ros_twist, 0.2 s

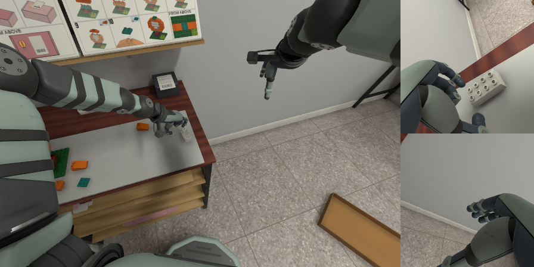R 550 -116 1104, 0 0 -100, 100 0 0, 81, tips 13 -10 103, 18 89 104, 3 90 105, -11 90 102. L 535 160 865, -2 -1 -100, -72 69 1, 28, tips 13 -11 91, 13 -68 91, 5 -36 62, -8 -34 55. Base. Camera 129 11 1398, 60 8 -79, 14 -99 0

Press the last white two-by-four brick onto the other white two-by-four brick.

right_twist: {linear: {x: 0.001, y: -0.002, z: 0.000}, angular: {x: 0.00, y: 0.00, z: 0.00}}
right_gripper: {position: 0.081}
right_thumb: {thumb_x: 0.000, thumb_y: 0.000, thumb_z: 0.000}
right_index: {index_x: 0.000, index_y: 0.000, index_z: 0.000}
right_middle: {middle_x: 0.000, middle_y: 0.000, middle_z: 0.000}
right_ring: {ring_x: 0.000, ring_y: 0.000, ring_z: 0.000}
left_twist: {linear: {x: 0.058, y: -0.109, z: -0.026}, angular: {x: 0.02, y: 0.02, z: -0.71}}
left_gripper: {position: 0.029}
left_thumb: {thumb_x: 0.000, thumb_y: 0.000, thumb_z: 0.000}
left_index: {index_x: 0.000, index_y: 0.000, index_z: 0.000}
left_middle: {middle_x: 0.000, middle_y: 0.000, middle_z: 0.000}
left_ring: {ring_x: 0.000, ring_y: 0.000, ring_z: 0.000}
cmd_vel: {linear: {x: 0.000, y: 0.000}, angular: {z: 0.00}}
